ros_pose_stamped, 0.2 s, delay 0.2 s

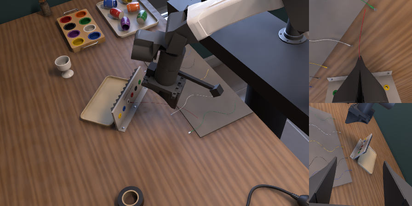R 217 -233 1013, 71 64 -31, 66 -45 60, 75. L 428 34 865, 20 -18 -96, 78 62 4, 0. Camera 713 549 1547, -27 -61 -75, -86 50 -10
right_pose: {position: {x: 0.2165, y: -0.2334, z: 1.0130}, orientation: {x: -0.614, y: -0.526, z: -0.588, w: 0.014}}
right_gripper: {position: 0.0750}
left_pose: {position: {x: 0.4281, y: 0.0336, z: 0.8646}, orientation: {x: 0.435, y: 0.890, z: -0.040, w: 0.129}}
left_gripper: {position: 0.0000}

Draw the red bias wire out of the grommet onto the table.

right_pose: {position: {x: 0.2166, y: -0.2335, z: 1.0130}, orientation: {x: -0.615, y: -0.526, z: -0.588, w: 0.014}}
left_pose: {position: {x: 0.4175, y: 0.0497, z: 0.9037}, orientation: {x: 0.434, y: 0.888, z: -0.043, w: 0.145}}
